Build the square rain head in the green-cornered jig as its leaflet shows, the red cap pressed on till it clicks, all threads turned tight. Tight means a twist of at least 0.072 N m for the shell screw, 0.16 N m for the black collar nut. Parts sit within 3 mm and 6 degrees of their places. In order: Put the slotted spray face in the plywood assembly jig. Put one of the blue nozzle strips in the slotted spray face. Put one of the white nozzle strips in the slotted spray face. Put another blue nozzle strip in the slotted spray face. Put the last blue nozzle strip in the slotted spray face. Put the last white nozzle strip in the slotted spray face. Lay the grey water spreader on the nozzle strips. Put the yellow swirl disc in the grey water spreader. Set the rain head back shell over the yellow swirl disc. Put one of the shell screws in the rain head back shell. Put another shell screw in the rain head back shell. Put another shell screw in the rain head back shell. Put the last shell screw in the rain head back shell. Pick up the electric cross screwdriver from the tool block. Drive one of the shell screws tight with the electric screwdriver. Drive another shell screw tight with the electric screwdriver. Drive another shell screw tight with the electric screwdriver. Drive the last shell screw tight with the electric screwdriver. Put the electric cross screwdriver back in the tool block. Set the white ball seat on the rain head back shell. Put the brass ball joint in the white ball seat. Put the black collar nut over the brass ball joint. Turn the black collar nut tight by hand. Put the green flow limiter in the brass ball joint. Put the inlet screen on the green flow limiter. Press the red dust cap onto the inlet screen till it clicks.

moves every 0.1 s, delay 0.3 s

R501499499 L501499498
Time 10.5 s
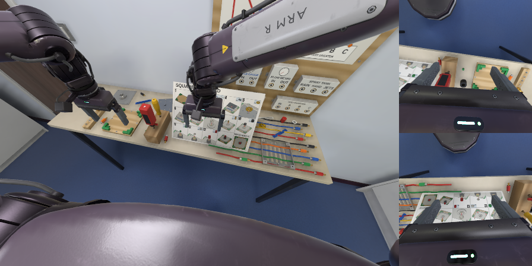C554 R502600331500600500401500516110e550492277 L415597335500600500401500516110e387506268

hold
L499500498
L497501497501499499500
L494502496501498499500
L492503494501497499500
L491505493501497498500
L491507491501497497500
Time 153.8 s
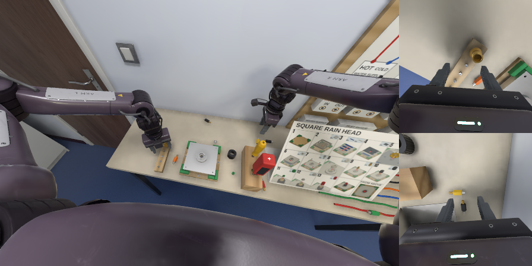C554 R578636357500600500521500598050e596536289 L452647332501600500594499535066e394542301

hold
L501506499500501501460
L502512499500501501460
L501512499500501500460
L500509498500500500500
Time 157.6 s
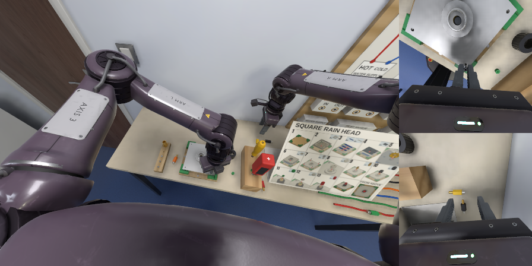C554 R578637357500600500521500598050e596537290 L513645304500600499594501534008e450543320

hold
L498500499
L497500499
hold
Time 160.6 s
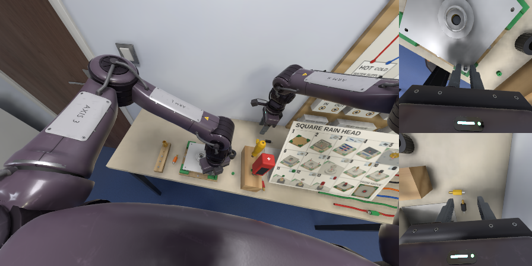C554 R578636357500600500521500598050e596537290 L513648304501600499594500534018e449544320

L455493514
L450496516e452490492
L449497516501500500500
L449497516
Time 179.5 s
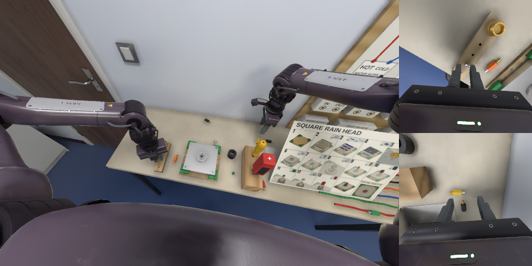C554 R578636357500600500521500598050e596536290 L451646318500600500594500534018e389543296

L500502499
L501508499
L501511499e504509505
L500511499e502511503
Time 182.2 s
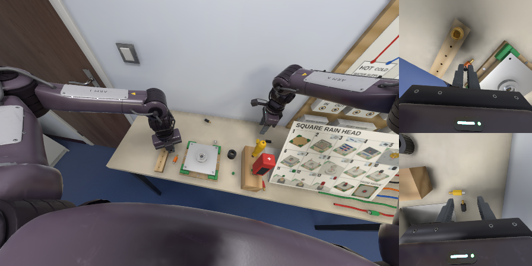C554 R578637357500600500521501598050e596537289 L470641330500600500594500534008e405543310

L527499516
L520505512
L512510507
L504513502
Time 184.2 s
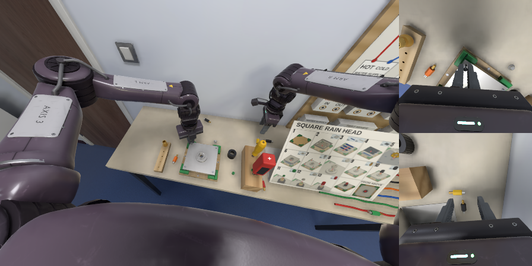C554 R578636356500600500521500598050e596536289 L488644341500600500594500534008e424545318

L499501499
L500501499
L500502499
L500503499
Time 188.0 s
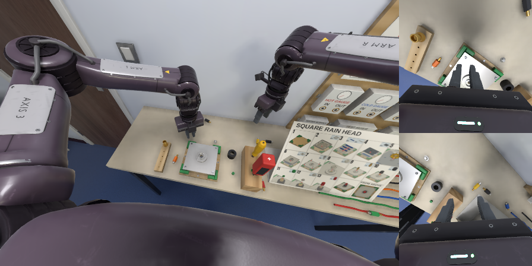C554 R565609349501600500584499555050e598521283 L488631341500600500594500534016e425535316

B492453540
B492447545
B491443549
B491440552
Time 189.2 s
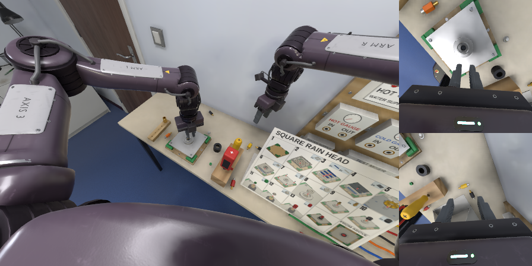C554 R565609349500600500584500555050e596521284 L488631342500600500594500534016e423535317

B496480518
B498490509
hold
hold
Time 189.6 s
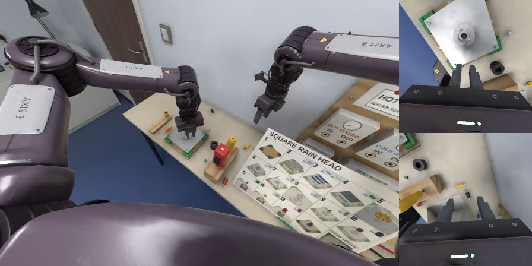C554 R564609349500600500584500555050e595521284 L487631342500600500594500534016e422535317

hold
hold
hold
L504486497500508500540
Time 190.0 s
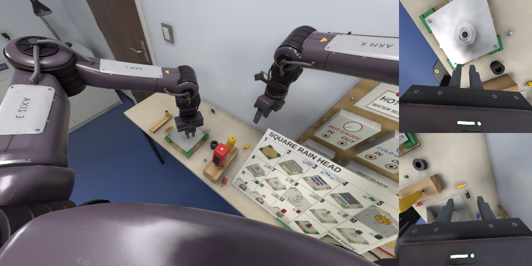C554 R565609349501600500584500555050e597521283 L488631341500600500594500534016e424535316

L508473497500515500500e509478497
L518466495500517500500e520471497
L528464492500518500500e526473497
L536465489500518500500e533470495
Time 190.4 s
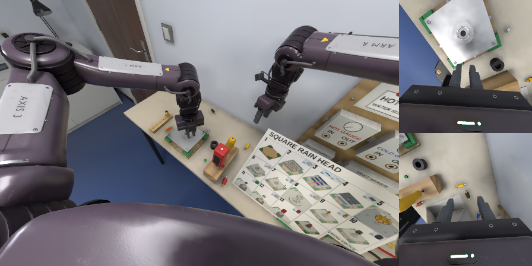C554 R565609349500600500584500555050e597521283 L490625341500600500597500523016e424530316

L539467486500518500500e536472493
L537467480500518500500
L533467474500517500500e527477489
L524467467500517500500e519471484
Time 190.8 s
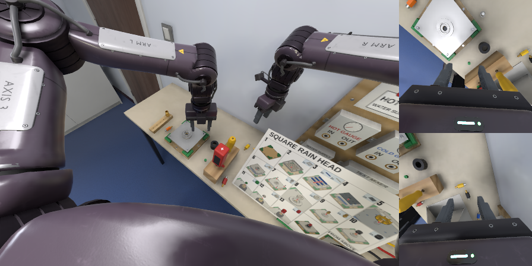C554 R565609349500600500584500555050e597521283 L504610337500600500600500496056e437517313

L516468461500518500500e510475484
L509471458500518500500e504481486
L506476459500518500500
L504492467499518500500
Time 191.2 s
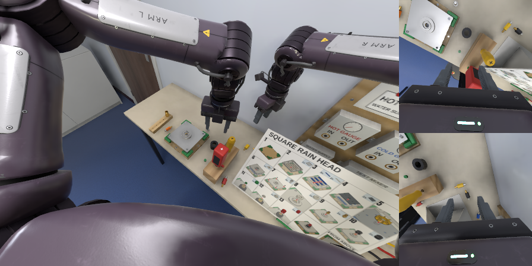C554 R565609349500600500584500555050e596521283 L516596323500600500595500469056e445506307

L502509477499517500500
L501518489499515500500
L500519496500512500500
L499512499500506499500
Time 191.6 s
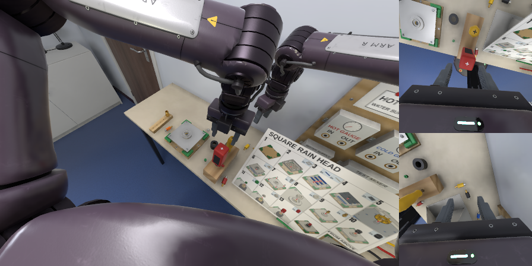C554 R565609349500600500584500555050e597521284 L518592309499600500583501444056e446502304

L498503499
hold
L498499498500500500500
L499501499
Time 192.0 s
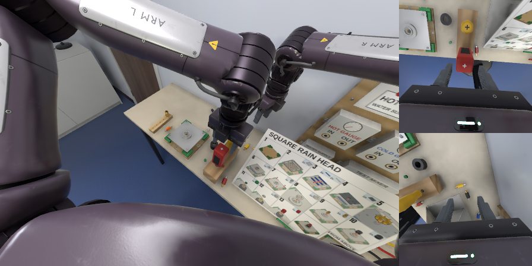C554 R565609349500600500584500555050e596521283 L518597308500600500577500436056e446504305

L499508499
L498516499
L497522499
L497524499
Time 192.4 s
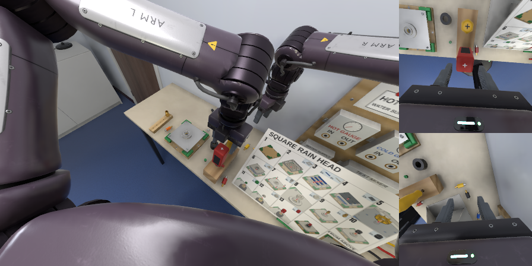C554 R565609349500600500584500555050e597521284 L518599308500600500576500436056e447505306

L498524498
L498521498e506509505
L498518499
L499515499
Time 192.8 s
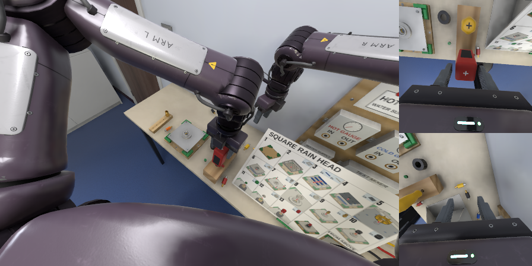C554 R565609349500600500584500555050e597521284 L518609308500600500577500436056e449510309

L499512499
L499509499
L499505499
hold
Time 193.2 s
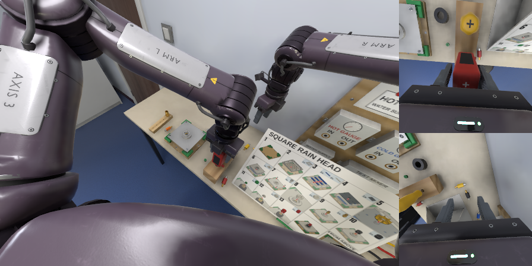C554 R565609349500600500584500555050e596521284 L518616308500600500577500436056e451513311

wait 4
L498499499
hold
hold
hold
L499499499500500500460
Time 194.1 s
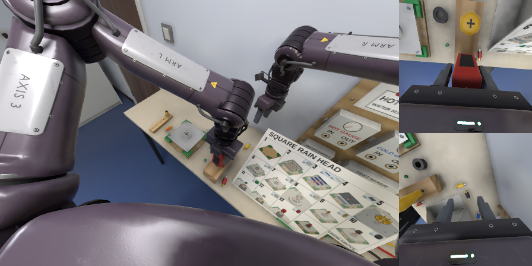C554 R565609349500600500584500555050e597521284 L518618308500600500577500436056e451514311

L499499500500500500460
L499500500500500500460
L498500499
hold
L499499499500500500460
L499499499500500500490
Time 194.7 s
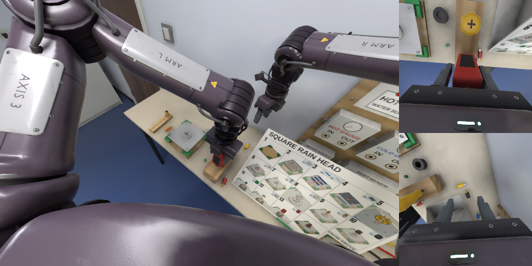C554 R565609349500600500584500555050e596521284 L517618308500600500577500436049e451514311

L499499499500500500490
L499494499501500500490
L499484499
L499473499
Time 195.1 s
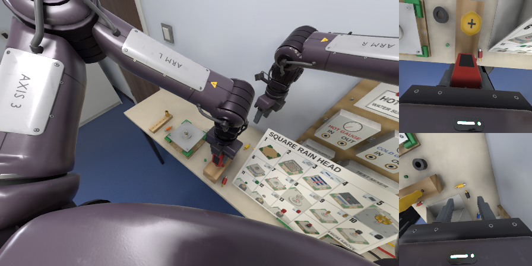C554 R565609349500600500584500555050e596521284 L517618308500600500577500436042e451514311

L499464499
L496458500
L492457503e483480487
L482469511e478485489
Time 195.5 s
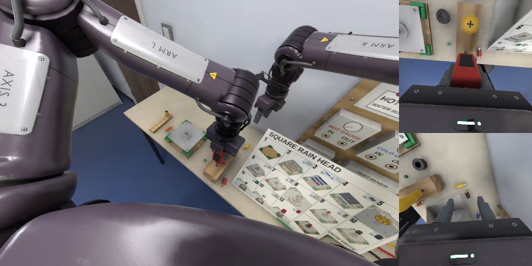C554 R565609349500600500584500555050e596521283 L517608308499600500577501436042e448509309

L469487521e471495495
L460500527e467502499
L458504528499500500500e467503498
L460504526
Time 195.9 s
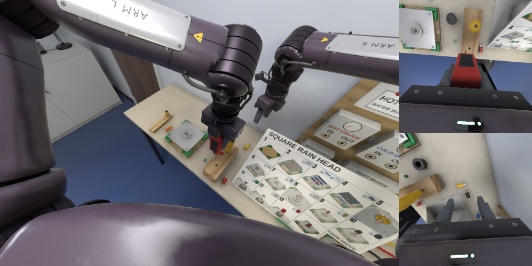C554 R565609349500600500584500555050e596521284 L510595314500600500576501436042e438503305

L464504523
L469504520
L473504517
L478507514
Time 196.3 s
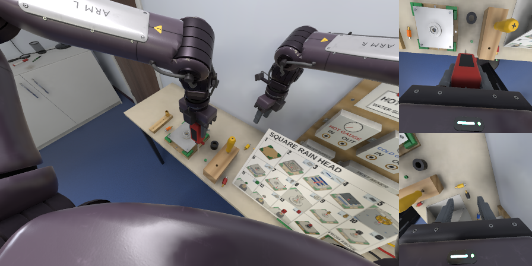C554 R565609349501600500584500555050e597521283 L493598325500600499576500435042e425505303

L485511510
L491513505
L497513501
L500509498
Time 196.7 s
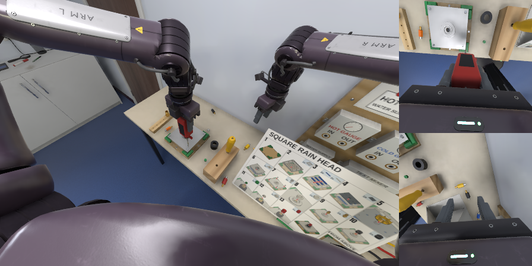C554 R565609349500600500584500555050e597521283 L484602332500600499576500435042e419507303

hold
hold
hold
hold
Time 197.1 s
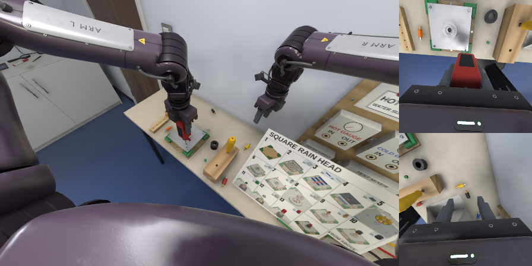C554 R565609349500600500584500555050e597521283 L483606333500600499576500436042e419509304

hold
hold
L501499499
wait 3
L499500499
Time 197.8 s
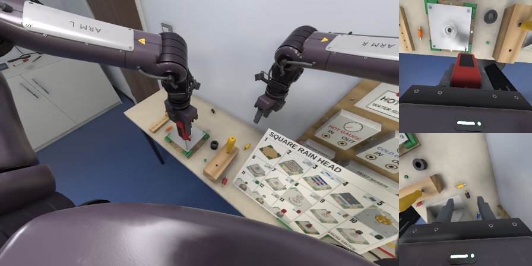C554 R565609349500600500584500555050e597521283 L483606333500600499576500436042e419510304

L499502499
L499503499
L499503498
L499503498
L500503498
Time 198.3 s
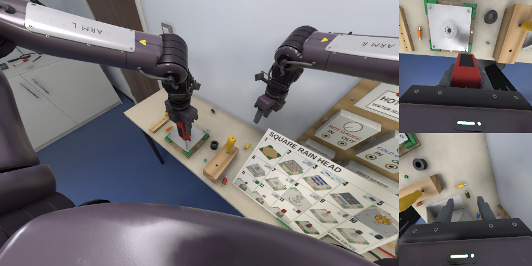C554 R565609349500600500584500555050e597521283 L483607333500600500576500436042e419510305

L500504499
L500504499
L499506498
L499507499e503502502
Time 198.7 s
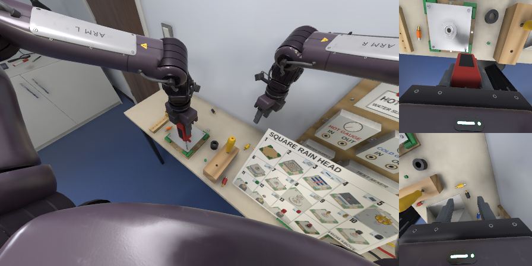C554 R565609349501600500584500555050e597521283 L483609333500600500576500436042e419511305

L499508499e503502502
L499509499
hold
L499510499
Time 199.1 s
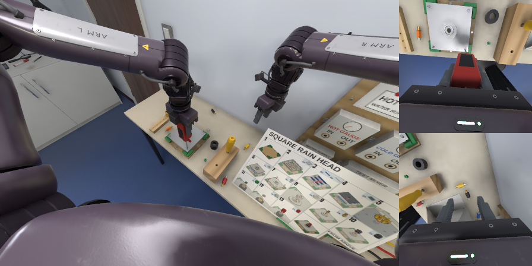C554 R565609349500600500584500555050e597521284 L483609334499600500577500436042e420510306

hold
L499511498
hold
hold
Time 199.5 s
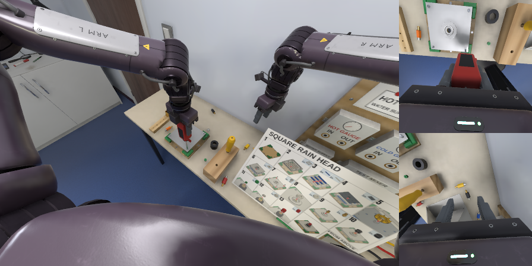C554 R565609349500600500584500555050e597521285 L483609334499600500577500436042e420510306

L498511499
hold
hold
hold
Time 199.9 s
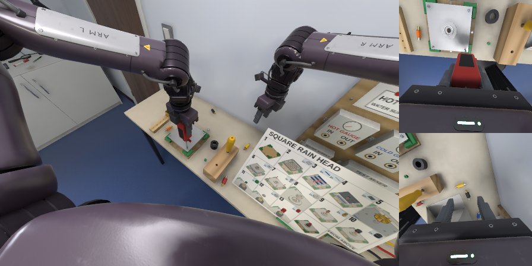C554 R565609349500600500584500555050e596521285 L483609334499600500577501436042e420511306

hold
hold
hold
hold
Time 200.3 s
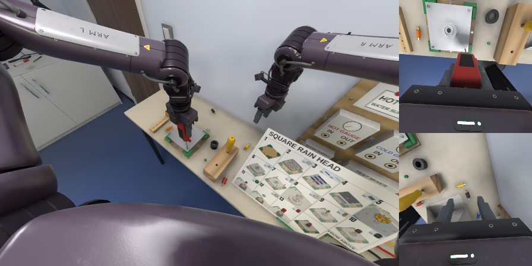C554 R565609349500600500584500555050e596521285 L483609334499600500577500436042e420511306

hold
hold
hold
L499509498
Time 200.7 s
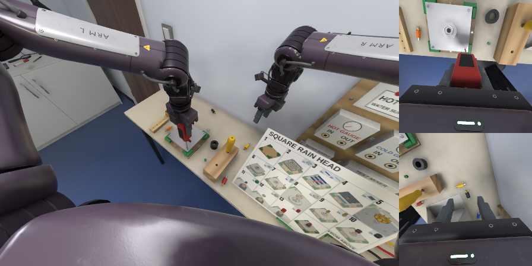C554 R565609349500600500584500555050e597521285 L483610334499600500577500436042e420511306

hold
hold
hold
hold
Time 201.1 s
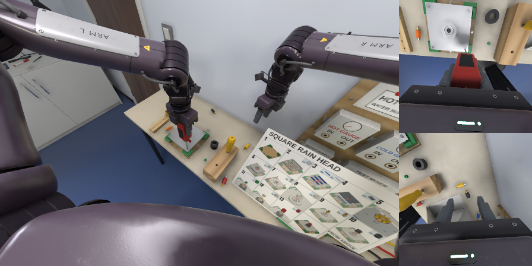C554 R565609349500600500584500555050e597521284 L483610334499600500577500436042e420511306

hold
hold
hold
hold
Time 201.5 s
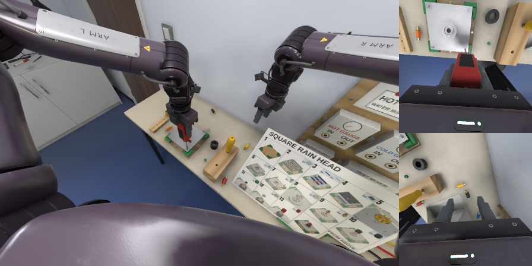C554 R565609349500600500584500555050e597521284 L483610334499600500577500436042e420511306

hold
hold
hold
hold
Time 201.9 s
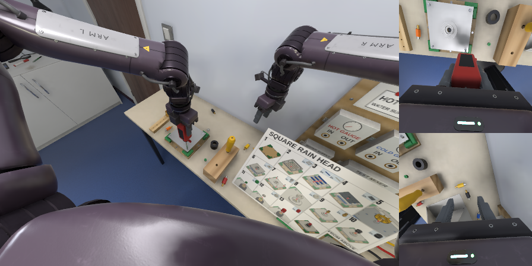C554 R565609349500600500584500555050e597521284 L483610334500600500578500437042e420511306

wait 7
L499503499500501500500
L499499498500500500500
L499498498500496500500
L500497498500493500500
L500496498
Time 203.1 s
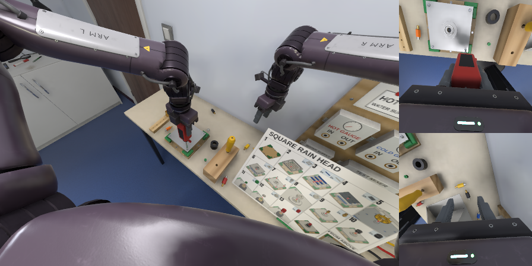C554 R565609349500600500584500555050e597521284 L483610333499600500578500437042e420511306

L500495498
L500495499
L499495499
hold
